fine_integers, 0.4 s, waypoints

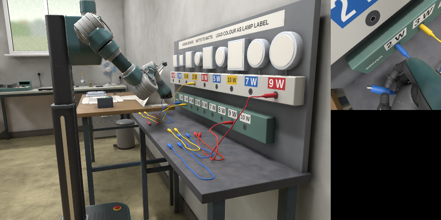R 474 223 898, 19 72 -66, 56 -64 -53, 2, tips 18 34 106, 19 57 107, 6 45 63, -10 43 56, -22 42 50. Base. Camera 124 -1269 1085, 22 96 -18, 97 -23 -3
47386,22256,89821,-22760,-6076,-5201,180,1779,3417,10631,1933,5664,10735,639,4532,6262,-994,4279,5558,-2210,4179,5037,0,0,0

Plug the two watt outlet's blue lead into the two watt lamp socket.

47493,19297,95182,-20880,-1452,-4373,0,1863,4160,10243,2009,5054,10434,642,4491,6262,-1015,4243,5599,-2181,4180,5025,2,0,0
